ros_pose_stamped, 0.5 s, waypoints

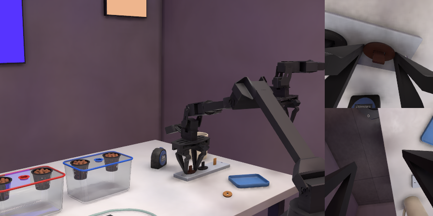R 353 -48 163, -5 -1 -100, 7 100 -1, 66. L 571 203 25, 6 -1 -100, 13 99 0, 43. Camera -175 1280 446, 62 -77 -16, -78 -63 1
right_pose: {position: {x: 0.3530, y: -0.0477, z: 0.1628}, orientation: {x: -0.036, y: -0.999, z: 0.006, w: 0.023}}
right_gripper: {position: 0.0660}
left_pose: {position: {x: 0.5714, y: 0.2030, z: 0.0247}, orientation: {x: 0.067, y: 0.997, z: -0.002, w: 0.032}}
left_gripper: {position: 0.0434}

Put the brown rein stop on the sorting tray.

right_pose: {position: {x: 0.3529, y: -0.0476, z: 0.1633}, orientation: {x: -0.036, y: -0.999, z: 0.006, w: 0.023}}
left_pose: {position: {x: 0.5707, y: 0.2034, z: 0.0490}, orientation: {x: 0.067, y: 0.997, z: 0.000, w: 0.032}}
left_gripper: {position: 0.0337}
